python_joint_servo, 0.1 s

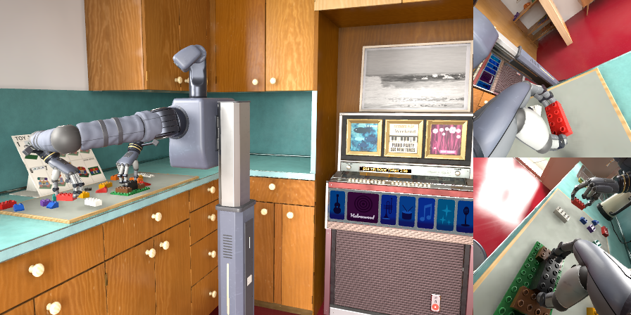R joints 94 32 -109 114 96 -37 -16, 401 9 58, -1 0 -100, -2 100 0, 61, tips 15 9 124, 24 85 126, 7 85 125, -10 43 56, -22 42 51. L joints 76 63 -82 92 111 -111 -130, 409 363 75, 0 0 -100, 96 29 0, 58, tips 15 -10 125, 24 -82 125, 6 -83 125, -10 -41 58, -21 -41 52. Torso joints 743. Base. Camera -809 1490 413, 42 -90 -13, -91 -42 -1
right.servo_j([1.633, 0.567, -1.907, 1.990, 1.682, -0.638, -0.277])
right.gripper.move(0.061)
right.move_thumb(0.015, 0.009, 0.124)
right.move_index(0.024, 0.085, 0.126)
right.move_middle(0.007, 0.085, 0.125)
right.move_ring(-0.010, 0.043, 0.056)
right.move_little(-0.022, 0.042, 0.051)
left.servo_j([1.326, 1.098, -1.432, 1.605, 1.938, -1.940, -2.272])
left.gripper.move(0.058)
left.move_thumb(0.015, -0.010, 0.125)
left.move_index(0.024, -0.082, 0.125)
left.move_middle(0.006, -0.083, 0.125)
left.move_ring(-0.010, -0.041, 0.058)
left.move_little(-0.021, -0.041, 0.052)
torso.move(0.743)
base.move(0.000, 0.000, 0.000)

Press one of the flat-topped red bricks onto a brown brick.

right.servo_j([1.651, 0.567, -1.900, 1.995, 1.701, -0.649, -0.276])
right.gripper.move(0.065)
right.move_thumb(0.015, 0.007, 0.124)
right.move_index(0.024, 0.089, 0.126)
right.move_middle(0.007, 0.088, 0.125)
left.servo_j([1.328, 1.060, -1.425, 1.653, 1.946, -1.931, -2.206])
left.gripper.move(0.042)
left.move_thumb(0.017, -0.038, 0.120)
left.move_index(0.023, -0.066, 0.123)
left.move_middle(0.006, -0.068, 0.122)
left.move_ring(-0.010, -0.041, 0.057)
left.move_little(-0.021, -0.041, 0.051)
torso.move(0.744)
